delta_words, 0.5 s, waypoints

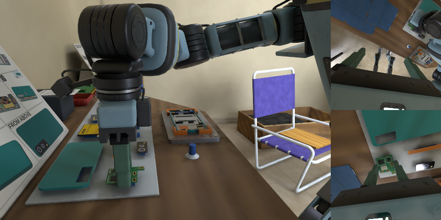R -67 200 327, 0 100 0, -11 0 99, 44. L 92 -58 236, 0 100 0, -35 0 94, 110. Base. Camera 226, 0 30 96, 100 1 0

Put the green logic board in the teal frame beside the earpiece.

R right 16 up 29 away 30 close 3 L right 0 B500500500
